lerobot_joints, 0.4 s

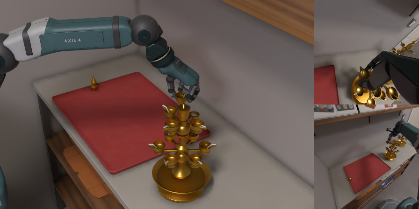R joints 30 23 65 61 28, 611 -288 263, 11 26 -96, 60 -79 -14, 18, tips 15 24 124, 15 70 125, 6 45 62. Torso joints 491. Base. Camera -29 -1129 930, 46 70 -55, 83 -55 0
{"j1.pos": 30.3, "j2.pos": 22.7, "j3.pos": 64.8, "j4.pos": 60.8, "j5.pos": 27.9, "grip.pos": 19, "thumb_x.pos": 15.0, "thumb_y.pos": 24.4, "thumb_z.pos": 123.9, "index_x.pos": 15.1, "index_y.pos": 69.8, "index_z.pos": 125.0, "middle_x.pos": 6.2, "middle_y.pos": 44.8, "middle_z.pos": 62.5, "t1.pos": 490.9, "forward.pos": 0.0, "left.pos": 0.0, "turn_left.pos": 0.0}

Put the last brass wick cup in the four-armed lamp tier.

{"j1.pos": 34.4, "j2.pos": 29.1, "j3.pos": 55.2, "j4.pos": 63.6, "j5.pos": 27.2, "grip.pos": 3, "thumb_x.pos": 15.8, "thumb_y.pos": 32.7, "thumb_z.pos": 122.2, "index_x.pos": 16.1, "index_y.pos": 61.4, "index_z.pos": 123.1, "middle_x.pos": 6.2, "middle_y.pos": 44.9, "middle_z.pos": 62.5, "t1.pos": 490.9, "forward.pos": 0.1, "left.pos": 0.0, "turn_left.pos": 0.0}
